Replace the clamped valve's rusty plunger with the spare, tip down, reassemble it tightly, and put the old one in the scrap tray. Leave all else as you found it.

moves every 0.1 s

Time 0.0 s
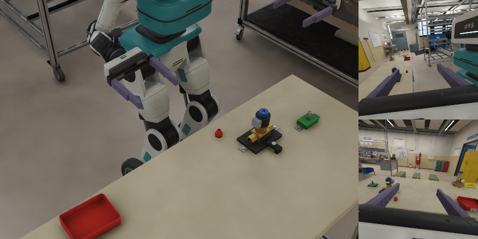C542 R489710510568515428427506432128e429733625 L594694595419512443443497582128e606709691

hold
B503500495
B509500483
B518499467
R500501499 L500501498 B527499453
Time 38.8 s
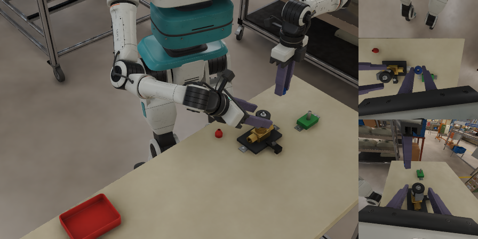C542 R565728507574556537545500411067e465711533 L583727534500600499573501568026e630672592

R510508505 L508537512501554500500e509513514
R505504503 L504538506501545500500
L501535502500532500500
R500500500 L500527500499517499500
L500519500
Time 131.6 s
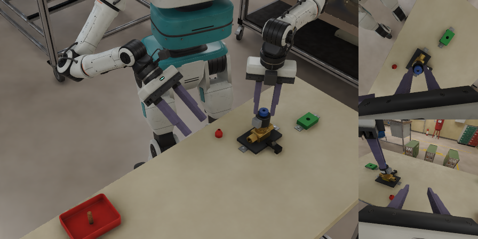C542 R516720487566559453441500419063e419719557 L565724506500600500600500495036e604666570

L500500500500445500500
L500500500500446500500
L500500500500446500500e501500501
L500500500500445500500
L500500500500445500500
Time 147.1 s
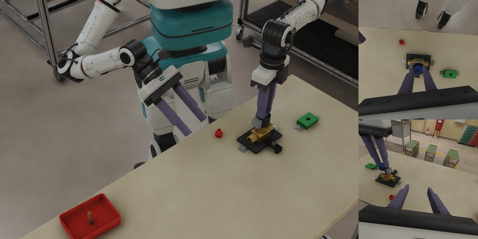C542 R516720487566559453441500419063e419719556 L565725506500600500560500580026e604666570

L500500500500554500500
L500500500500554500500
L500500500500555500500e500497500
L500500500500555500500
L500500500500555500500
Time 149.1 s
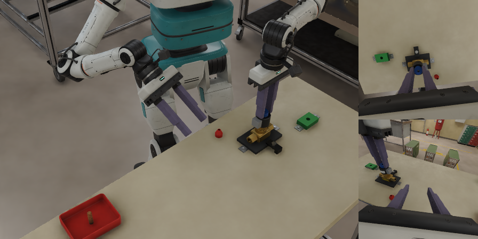C542 R516720487566559453441500419063e419719557 L565725506500600500423500436026e604665570

hold
L500500501500504500500
L500500501500503500500
L500500501500502500520
hold
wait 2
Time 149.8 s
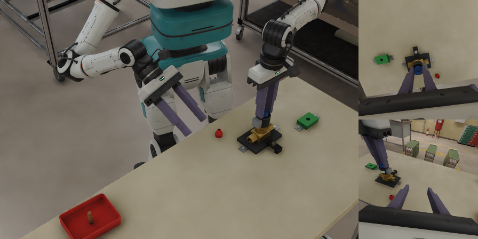C542 R516720487566559453441500419063e419719557 L565725506500600500421500438026e604665570

hold
hold
L500498499
L500490499
L500480500499500500500e502487502
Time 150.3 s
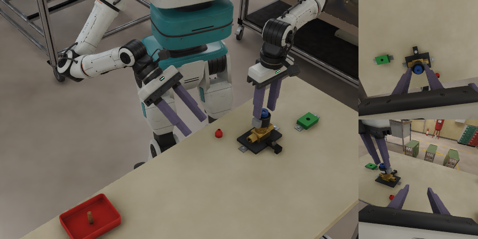C542 R516720487566559453441500419063e419719557 L565723506500600500420500439046e604664570

L504471502496500500500e509483504
L509469503493500501500e519486510
L514480505489500503500
L519496507485500503500
L521502507484500503500
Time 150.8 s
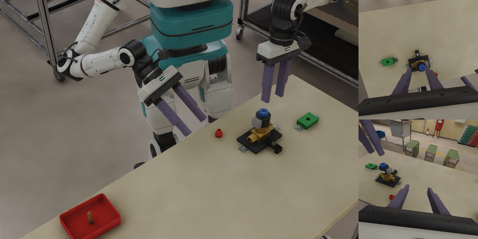C542 R516721487566559453441500419063e419718557 L571712508497598482421487440046e618660579

L520502508484500503500
L519502508484500503500
L520502508484500503500
L520502508484500503500
L520501508484500503500
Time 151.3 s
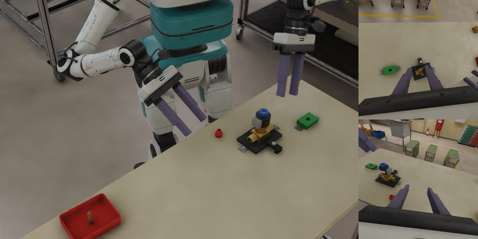C542 R516720487566559453441500419063e419718557 L582713513492588452422465448046e637667600

L520501508484500503500
L520501508484500503500
L519500508484500503500
L517500508486501503500
L512500506490501502500
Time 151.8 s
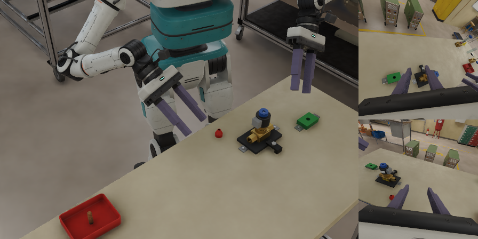C542 R516720487566559453441500419063e419718557 L592713517488571430424448460046e646674626

L508500504494500501500
L504500501497500500500
L502500500499500500500
hold
hold
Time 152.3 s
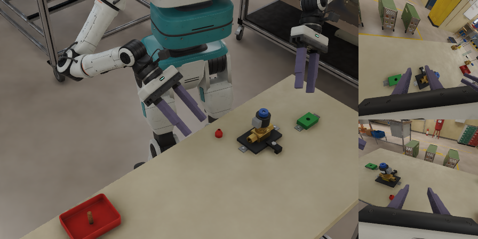C542 R516720487566559453441500419063e419718557 L595713518487564424425444466046e647674631

hold
hold
hold
hold
hold
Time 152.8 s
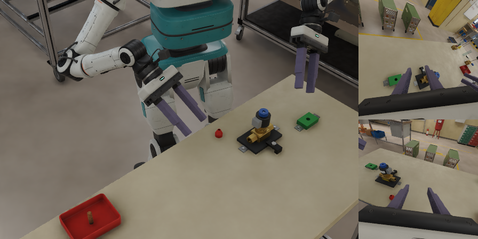C542 R516720487566559453441500419063e419718557 L595713518487564425425444465046e647674631

hold
hold
hold
hold
hold
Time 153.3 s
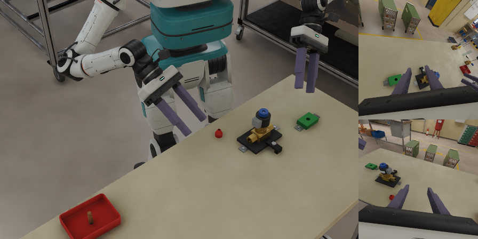C542 R516720487566559453441500419063e419718557 L595713518487564425425444465046e647674631

done
